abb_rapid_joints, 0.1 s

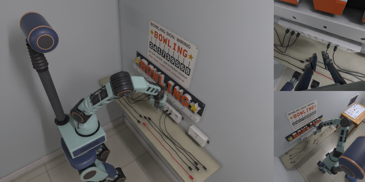R joints 59 39 52 115 -29 28 -30, 528 -76 137, 29 21 -93, 59 -81 1, 22. Torso joints 375. Base. Camera -145 -784 1205, 41 60 -68, 83 -56 1
MoveAbsJ [59.1,38.8,52.0,114.9,-28.9,27.9,-29.7], vmax, fine, tool0;
g_MoveTo 22.1;
Set_torso [375.3];
Set_base [0.0,0.0,0.0];

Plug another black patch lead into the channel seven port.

MoveAbsJ [63.6,45.7,57.3,113.4,-32.0,34.2,-45.1], vmax, fine, tool0;
